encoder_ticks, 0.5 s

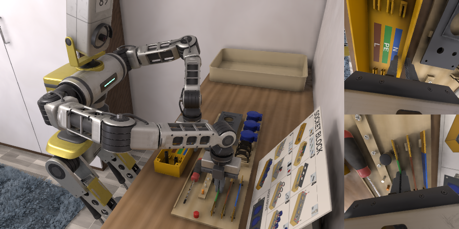R joints 96 23 -109 61 -77 78 -52, 571 -168 31, 0 0 -100, 100 -3 0, 2. L joints 104 13 -114 94 -77 69 -17, 427 18 27, 0 0 -100, 100 -3 0, 20. Torso joints 319. Base. Camera 675 -836 707, -31 80 -51, 94 34 -4
3137,2306,810,2743,1170,2937,1459,2,3226,2201,754,3112,1167,2837,1858,20,319,0,0,2048

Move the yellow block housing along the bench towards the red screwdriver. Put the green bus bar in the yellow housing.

3137,2307,810,2743,1170,2937,1458,0,3250,2208,774,3116,1189,2864,1852,20,319,0,0,2048
